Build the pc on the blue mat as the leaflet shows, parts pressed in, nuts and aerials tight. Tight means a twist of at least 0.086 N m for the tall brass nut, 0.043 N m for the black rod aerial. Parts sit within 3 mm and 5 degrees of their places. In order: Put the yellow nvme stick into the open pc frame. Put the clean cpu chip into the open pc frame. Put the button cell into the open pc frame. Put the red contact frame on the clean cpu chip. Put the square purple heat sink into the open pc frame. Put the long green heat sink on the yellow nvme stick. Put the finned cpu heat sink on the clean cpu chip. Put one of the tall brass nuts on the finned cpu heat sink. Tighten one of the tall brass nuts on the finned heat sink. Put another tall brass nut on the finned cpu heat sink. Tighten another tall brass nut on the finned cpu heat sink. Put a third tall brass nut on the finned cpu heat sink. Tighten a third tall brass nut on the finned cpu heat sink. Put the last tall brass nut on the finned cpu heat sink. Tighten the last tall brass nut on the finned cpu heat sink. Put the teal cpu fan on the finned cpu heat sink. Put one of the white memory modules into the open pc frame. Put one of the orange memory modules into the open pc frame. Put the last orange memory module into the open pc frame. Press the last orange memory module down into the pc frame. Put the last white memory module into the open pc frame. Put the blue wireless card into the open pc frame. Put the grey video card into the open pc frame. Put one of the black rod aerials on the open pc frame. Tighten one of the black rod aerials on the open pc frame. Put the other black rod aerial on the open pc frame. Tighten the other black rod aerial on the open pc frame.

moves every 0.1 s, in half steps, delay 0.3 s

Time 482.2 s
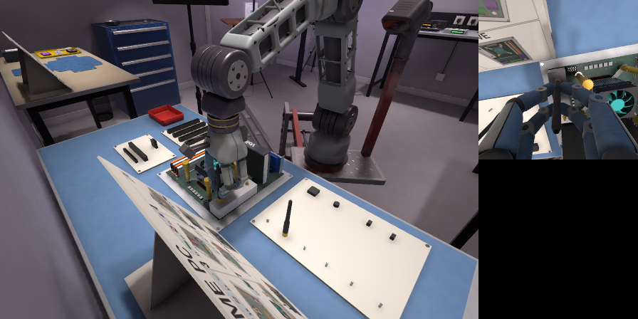C536 R491592348499600500446499584005t518489646i518510647m482505645r482495645e555505413

hold
hold
R500500500500508500500
R501500498500516500500
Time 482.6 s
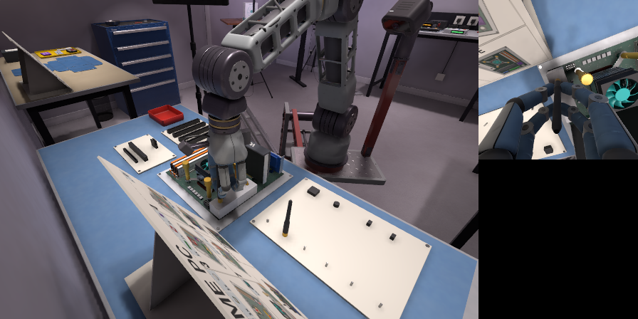C536 R491592347499600500460500592005t517489647i518510647m482505645r482495645e555505413

R501500498500512500500
hold
hold
R501500498501512498500
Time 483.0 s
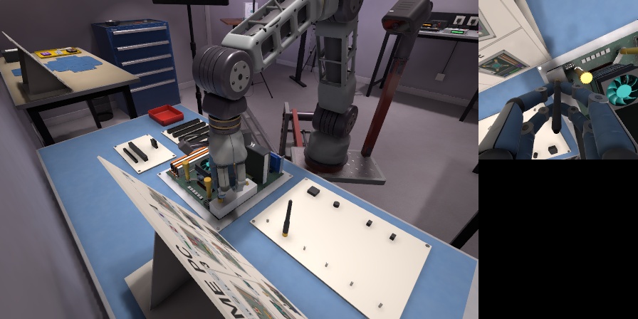C536 R492592347499600500466500594005t517489647i518510647m482505645r482495645e555505412

R501500498501520498500
R501500498500516500500
hold
hold
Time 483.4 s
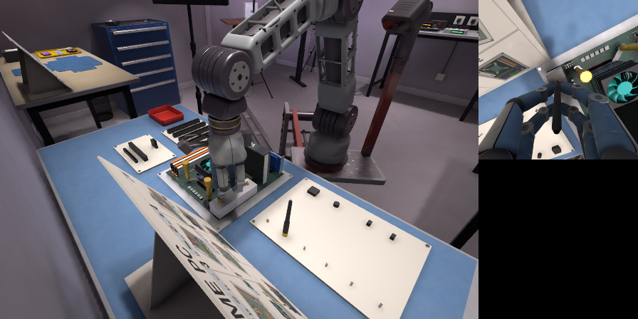C536 R492592346500600500472499596005t517489647i518510647m482505645r482495645e555505412

R501500498500514500500t502523488i499469482m500473483r500526483
R502500497500524500500t502524487i499468481m500473482r500527482
R501500498500518500500i499468481
Ri498468481
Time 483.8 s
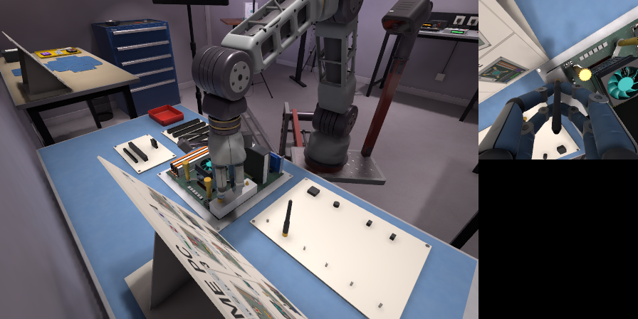C536 R492592346499600500477500597005t517489647i518510647m482505645r482495645e555505412

Ri498468481
Ri498468481
Rt501518491i499475487m500479488r500521488
Rt500506498i499491497m500492497r500508497
R500498500t500499500i500500501m500500501r500500501
R500488500i500501500m500501500r500499500
R500474500t501500499
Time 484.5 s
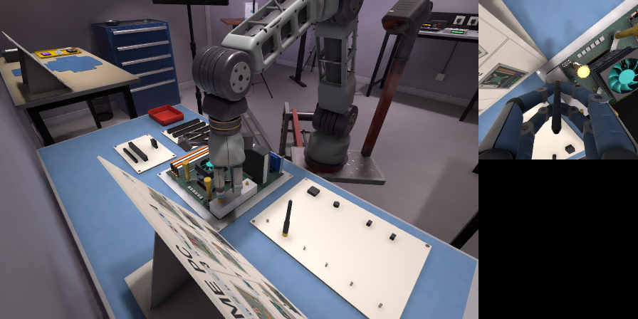C536 R492592346499600500487500599005t517489647i518510647m482505645r482495645e555505412

R500456500t500500499i500500499m500500499r500500499
R500444500t500498499i500502499m500502499r500498499
R500436500t500494500i500506500m500508500r500492500
R500436500t501495500m500509500r500491500
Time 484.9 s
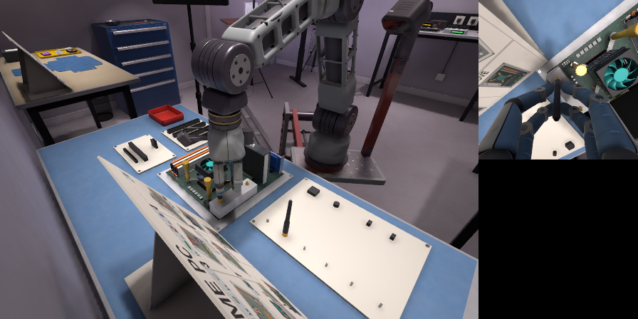C536 R492588346499600500488500599009t517487647i518512647m482507646r482493646e555505412

R500446500t501498501i500504500m500508501r500492501
R501460498
R501478498
R500492500
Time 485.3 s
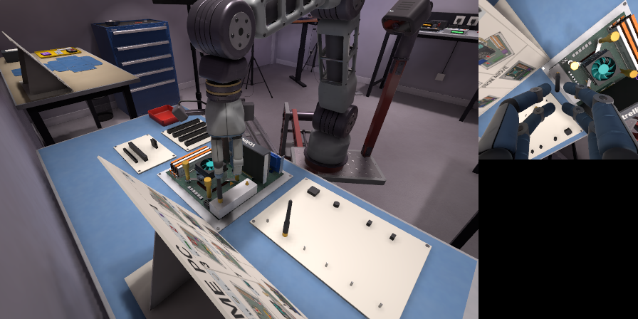C536 R492574346499600500488500599019t518482646i518517647m482514646r482486646e557504414

Rm500501500r500499500
hold
R504498498
R525488489500502500500
R550480478500504500500
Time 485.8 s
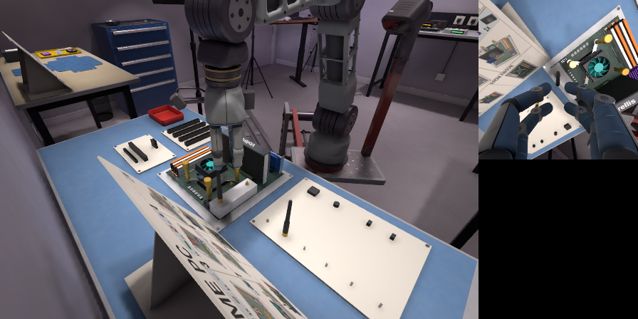C536 R492570346499600500488500599019t518482647i518518647m482517646r482483646e557504414

R577484466500506500500
R595496458498506499500
R606500452498506499500
R606504452501506498500r500501500
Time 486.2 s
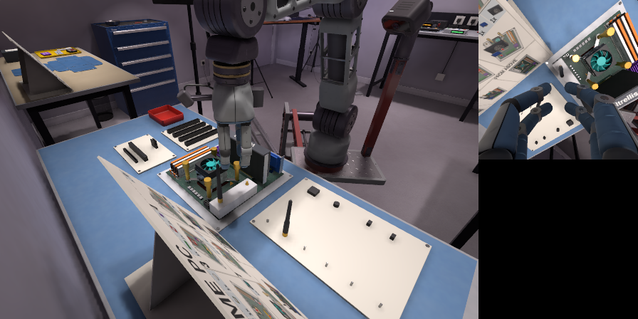C536 R497568344499600500489500599019t518482647i518518647m482518646r482482646e559503414

R590522459501508498500
R570540471500510500500
R539550483
R518546492
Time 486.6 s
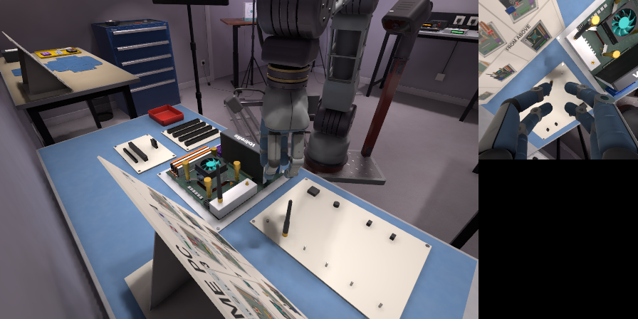C536 R518568334499600500494500600019t518482647i518518647m482518646r482482646e568501414

R504528498
R500510500
hold
hold
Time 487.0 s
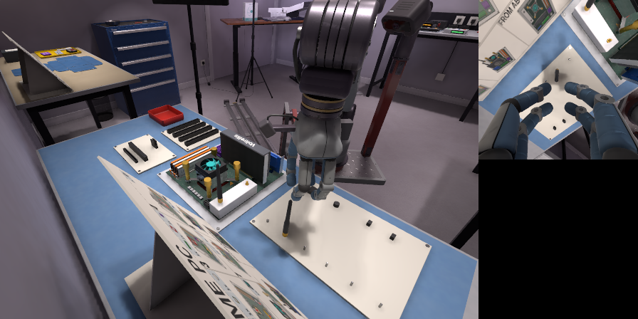C536 R528577329499600500498500600019t518482647i518518647m482518646r482483646e571501412

hold
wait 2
R497512498499500497500
R493524496
R493526496
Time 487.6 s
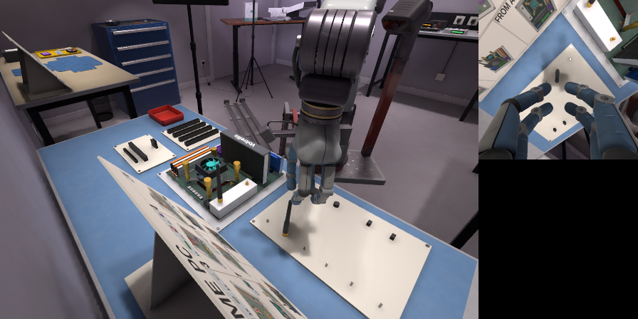C536 R528578329499600500498500600019t518482647i518518647m482518646r482483646e570501412

R498522499
R500520500
R500516500
R500508500
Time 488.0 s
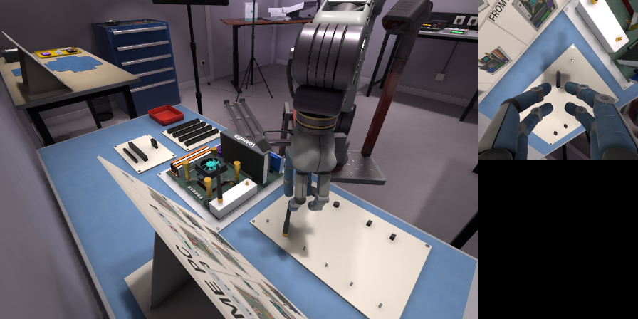C536 R527582329500600500498500600019t518482647i518518647m482518646r482483646e569502411

hold
R500500500
hold
Rt500503499i500498499m500499500r500501500
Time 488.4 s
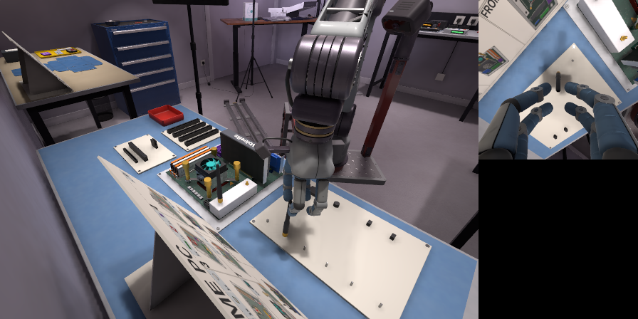C536 R527585329500600500498500600019t518482647i518518647m482518646r482483646e569502410

Rt500506499i500494499m500495500r500504500
Rt500506500i500495500r500504500
Rt500505500i500496500m500495500r500505500
Rt500505500i500496500m500495500r500505500
Rt500505500i500495500m500495500r500505500
Rt500505500m500495500r500505500
Rt500499500i500501500m500495500r500505500
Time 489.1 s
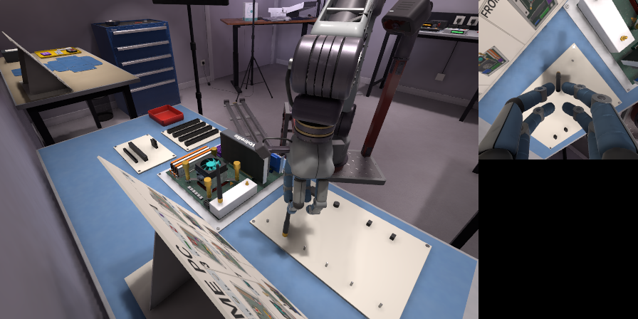C536 R527585329500600500498500600008t518489647i518513646m482513647r482487646e569502410

Rt500502499i500498499m500497500r500503500
Rt500507497i500490496m500494497r500506497
Rt500512495i500484493m500488493r500512493
Rt500514494i500479491m500483491r500516491
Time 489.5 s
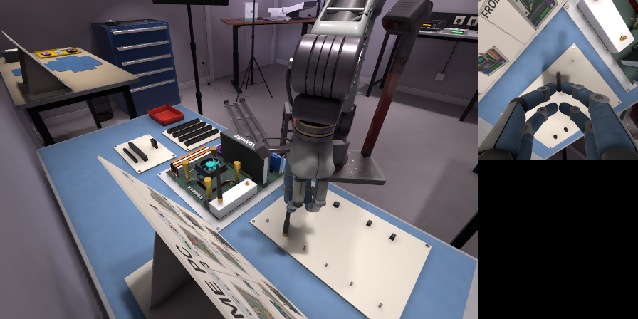C536 R527585329500600500498500600005t518491647i518512647m482508647r482493647e569502410

hold
Rt500513494i500480491m500485492
hold
hold
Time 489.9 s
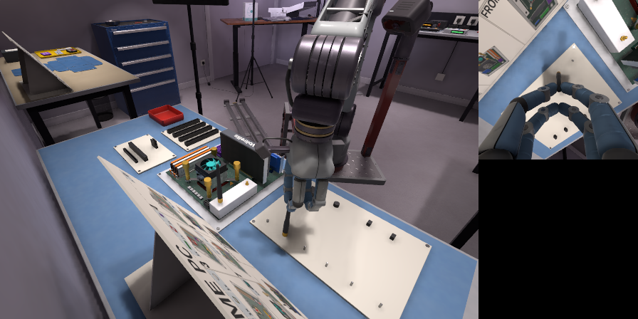C536 R527585329500600500498500600002t518493647i518511647m482506645r482495645e569502410

R497474505500496500500
R493452508500484500500
R493452508500454500500
R494470506500424500500
R496476507499408502500
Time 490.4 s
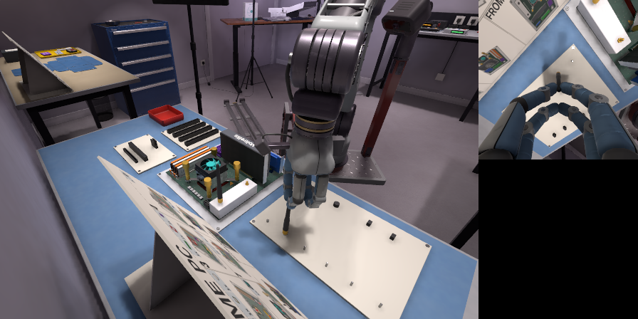C536 R527582329500600500495500600002t518493647i518510647m482505645r482495645e569502411

R496478507499402502500
R494480506500400500500
R492484509500400500500
R490488513500402500500
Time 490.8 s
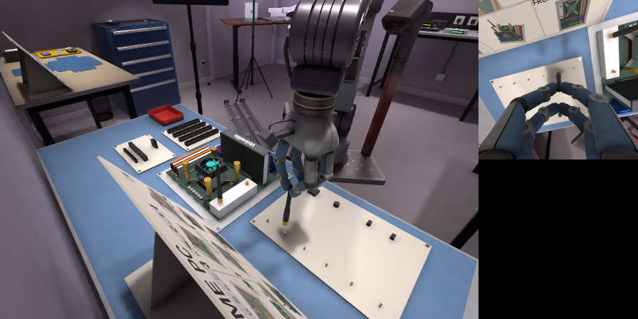C536 R526575331500600500443500582002t518493647i518510647m482505645r482495645e570501413

R489490515499402502500
R487496515499400502500
R485496519500400500500
R484498521500400500500
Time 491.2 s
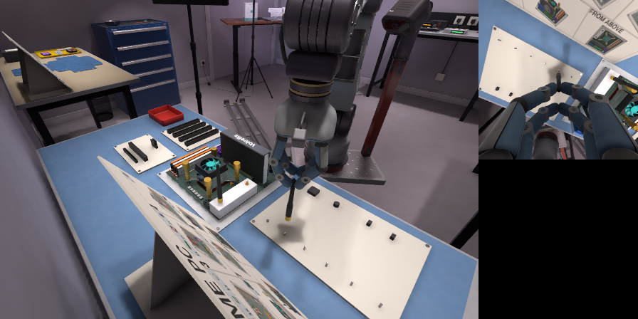C536 R524571333500600500403500523002t518493647i518510647m482505645r482495645e570500414

R484500521500400500500
R484500521499400502500
R484500521499402502500
R484500521500402500500
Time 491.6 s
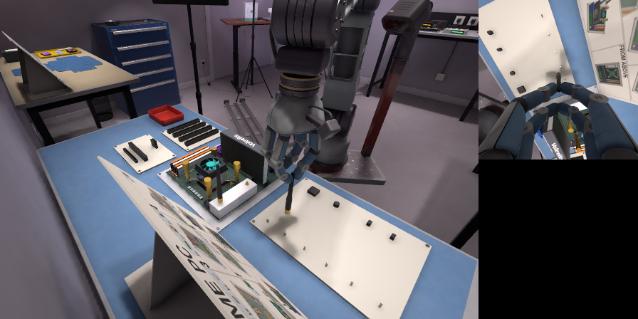C536 R521571337500600500413500451002t518493647i518510647m482505645r482495645e570500417

R484502521500400500500
R483502522499400502500
R484500521499400502500
R484500521500400500500
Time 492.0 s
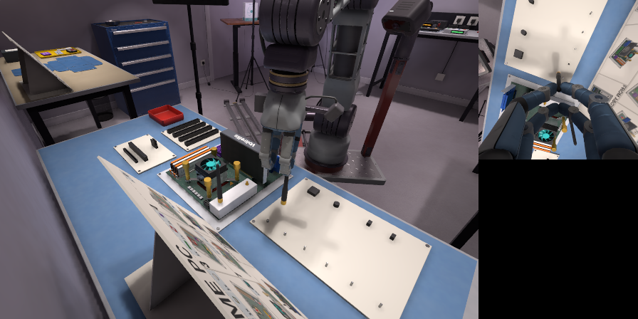C536 R517571341501600500468500405002t518493647i518510647m482505645r482495645e569499419

R483500522500400500500
R483502522499400502500
R484502521501400503500
R484500521501400503500
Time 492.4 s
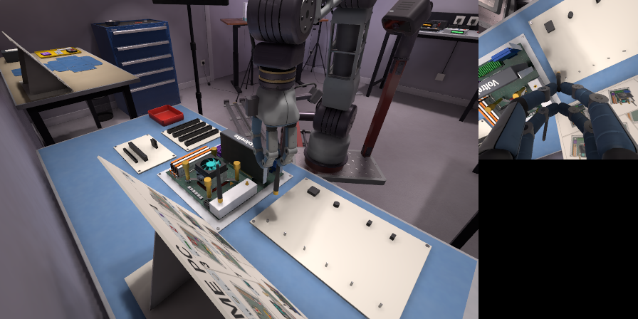C536 R514571346501600500540499408002t518493647i518510647m482505645r482495645e569499421

R484500521499402502500
R483500522500402500500
R484500521500402500500
R485500519499408502500
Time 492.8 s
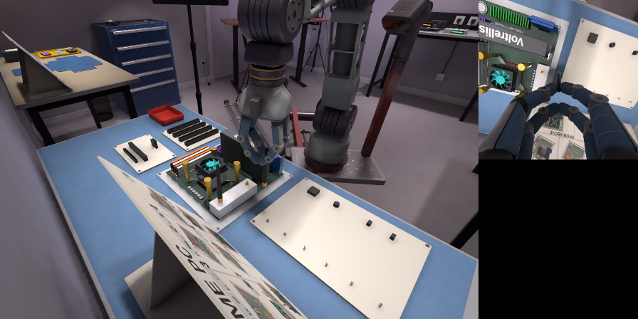C536 R510571351500600500591500459002t518493647i518510647m482505645r482495645e569498423

R487500518499418502500
R489500515502434501500
R492500509500452500500
R495500504500474500500
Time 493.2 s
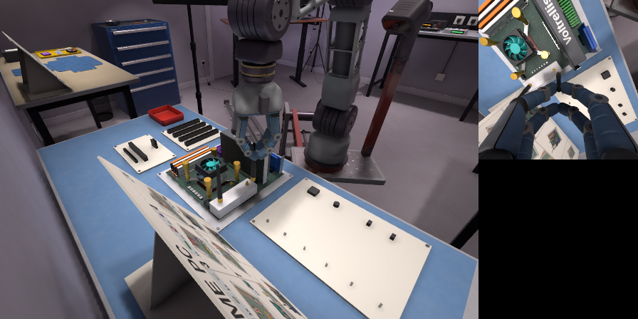C536 R507572355500600499596500527002t518493647i518510647m482505645r482495645e569498425

hold
hold
hold
hold
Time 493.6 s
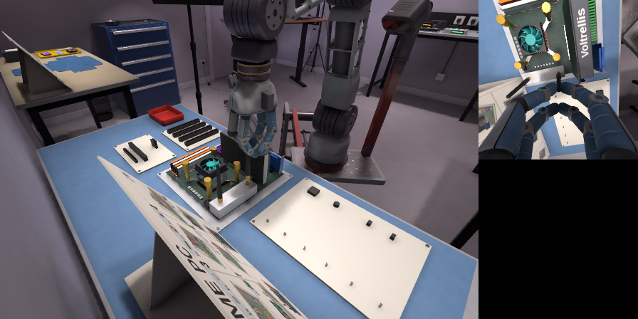C536 R506572357500600500584500554002t518493647i518510647m482505645r482495645e568498426

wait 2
R500502500
R499504497499500502500
R498506496
R498506499
R500506500
R500508500
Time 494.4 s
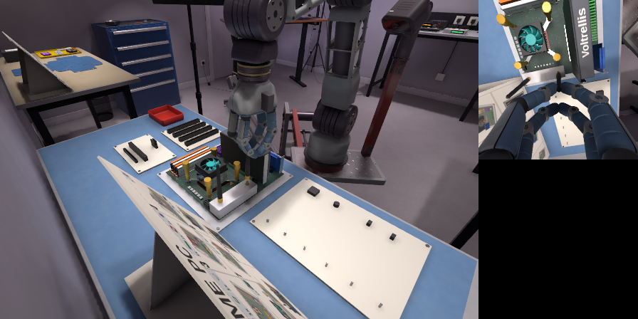C536 R506572357500600500584500554002t518493647i518510647m482505645r482495645e568498426

R500512500
R500512500
R500510500
R500512500
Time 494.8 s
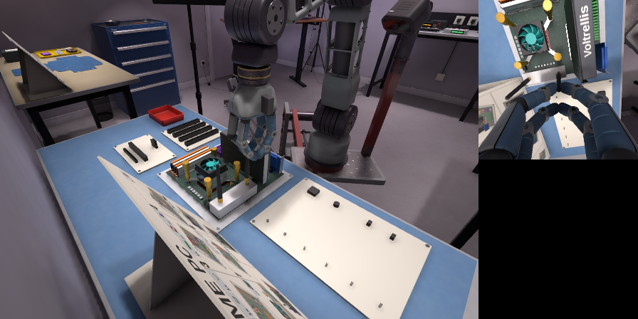C536 R505573356500600500584501554002t518493647i518510647m482505645r482495645e568498425

R500498500
hold
hold
hold
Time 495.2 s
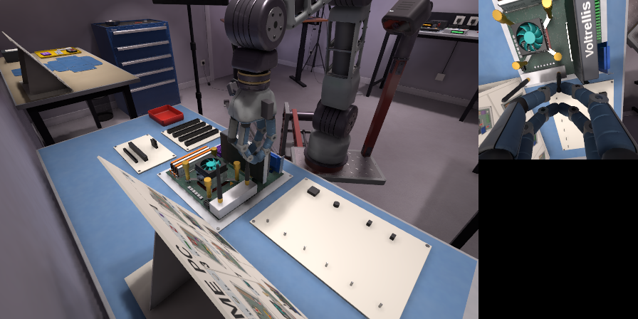C536 R505575356500600500584501554001t518493647i518510647m482505645r482495645e568498425

hold
hold
R497500501500514500500
R494500499500536500500t501514493i500479490m500484492r500516492
R488500498501568498500
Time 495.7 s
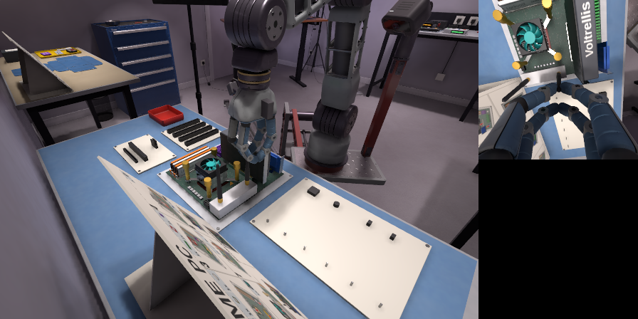C536 R505575356500600500584500554002t518493647i518510647m482505645r482495645e568498425

R485500498501594498500
R483500502500606500500
R482500503500610500500
R483500506500610500500
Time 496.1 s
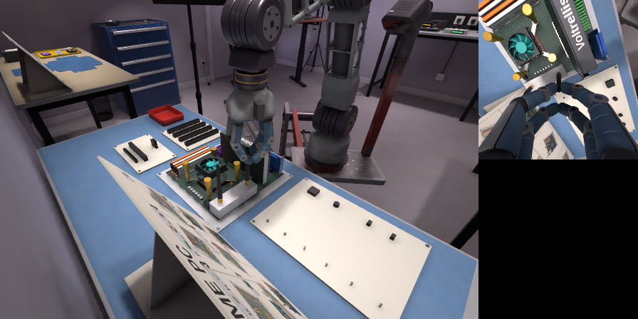C536 R504575356500600500598500520002t518493647i518511647m482505645r482495645e567498424

R484500512501610498500
R488500514501610498500
R491500516500610500500
R493500517500610500500
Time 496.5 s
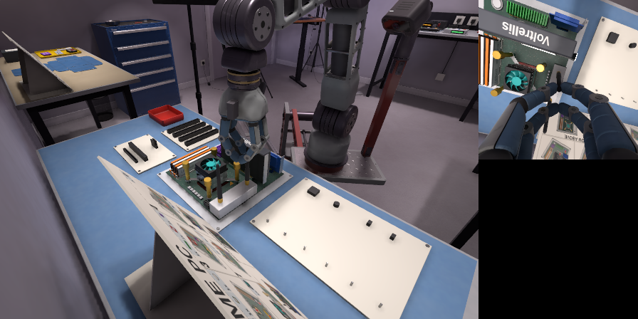C536 R500575357500600500583500444002t519493647i518511647m482505645r482495645e565499424

R496500519500610500500
R499500518501608498500
R502500517501608498500
R506498517500610500500
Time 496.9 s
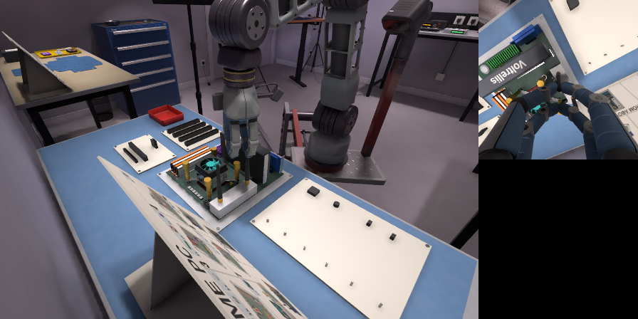C536 R499575360500600500515500401001t519493647i518511647m482505645r482495645e565499425

R510498515500610500500
R512500511500610500500
R514500508500610500500
R515498506500610500500
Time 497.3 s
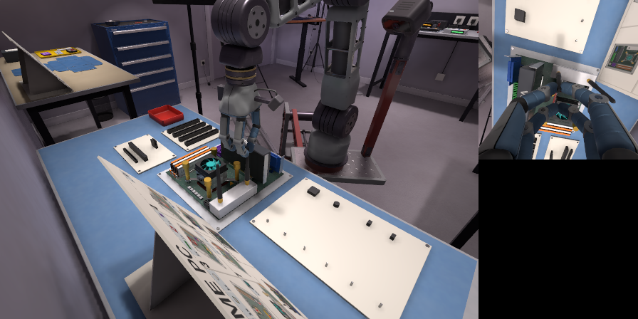C536 R500575363500600500439500421002t519493647i518511647m482505645r482495645e567498427

R517498503498610499500
R516500500498610499500
R515500495501610498500
R514498492501610498500
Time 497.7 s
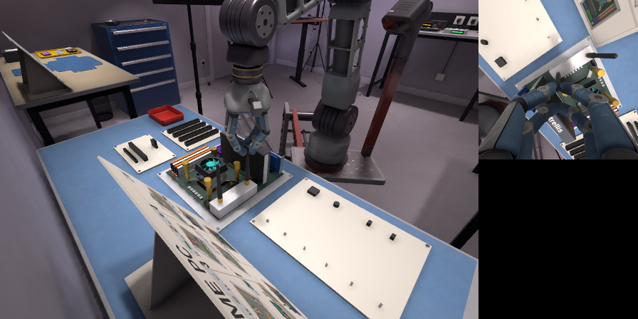C536 R503575365499600500401499489001t519492647i518510647m482505645r482495645e569497429

R513500489500610500500
R510500487500610500500
R506500485500610500500
R503500483498610499500
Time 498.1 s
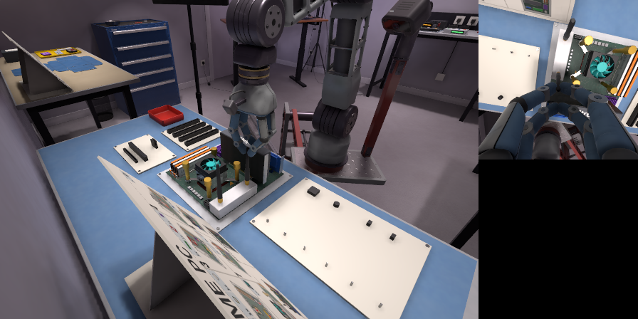C536 R506575364500600500424500565001t519492647i518509647m482505645r482495645e571496430

R500500484498610499500
R496500484501610498500
R495500485501602498500
R494500490500566500500
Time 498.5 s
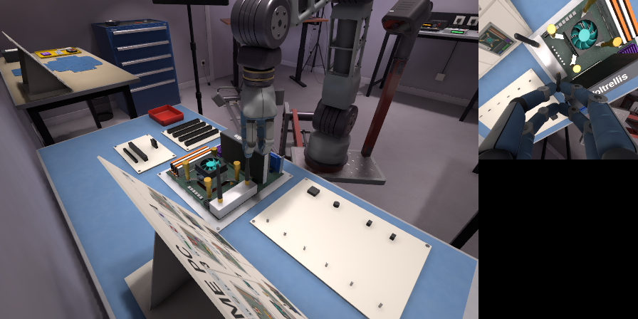C536 R508575360500600500495500600001t518492647i518509647m482505645r482495645e571497429

hold
hold
Rt500515492i501480489m500484491r500516491
Rt500512495i501485493m500487494r500513494
